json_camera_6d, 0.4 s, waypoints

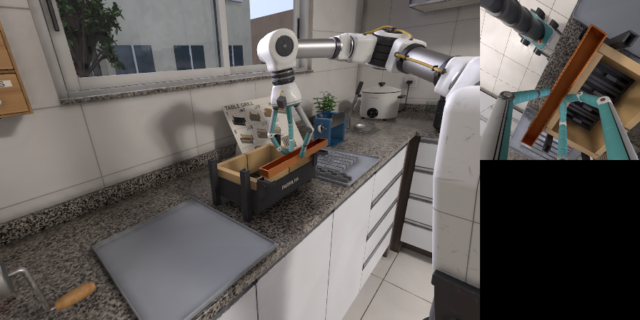R 156 -20 731, 20 90 38, -68 -15 72, 23, tips 0 -28 199, 5 11 195, -6 11 195. Base. Camera 421, -7 -93 -35
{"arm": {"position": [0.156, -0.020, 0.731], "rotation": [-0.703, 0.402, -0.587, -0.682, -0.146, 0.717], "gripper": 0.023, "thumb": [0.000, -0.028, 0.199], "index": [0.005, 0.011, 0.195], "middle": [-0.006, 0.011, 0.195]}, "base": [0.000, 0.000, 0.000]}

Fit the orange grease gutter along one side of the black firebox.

{"arm": {"position": [0.157, -0.016, 0.733], "rotation": [-0.703, 0.404, -0.585, -0.682, -0.147, 0.717], "gripper": 0.009, "thumb": [0.000, -0.008, 0.193], "index": [-0.002, 0.000, 0.191], "middle": [0.001, 0.000, 0.191]}, "base": [0.000, 0.000, 0.000]}
